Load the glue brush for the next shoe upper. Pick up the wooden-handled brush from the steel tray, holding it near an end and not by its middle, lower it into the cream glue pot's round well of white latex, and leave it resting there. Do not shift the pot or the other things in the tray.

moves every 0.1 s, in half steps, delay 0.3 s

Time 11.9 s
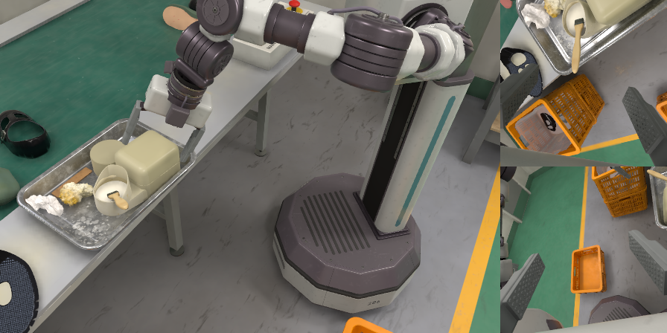C546 R530609483490553416409529529104e507586593 L462656408457590495590543506104e550590395

hold
hold
hold
hold
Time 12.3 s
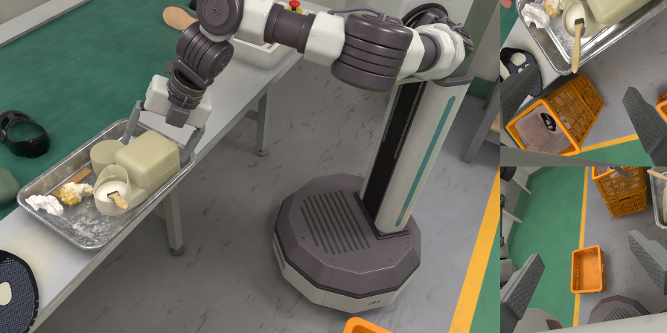C546 R530609483490553416409529529104e507586593 L462656408457590495590543506104e550590395

hold
hold
hold
hold
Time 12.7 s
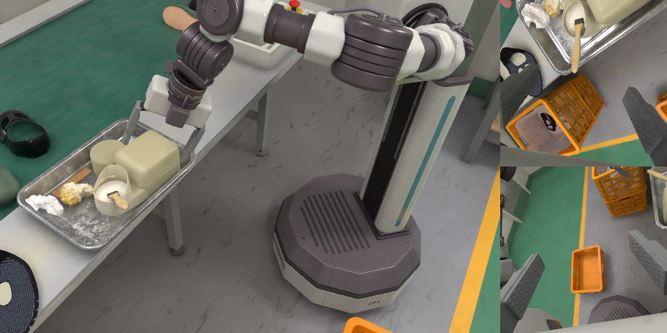C546 R530609483490553416409529529104e507586593 L462656408457590495590543506104e550590395

done
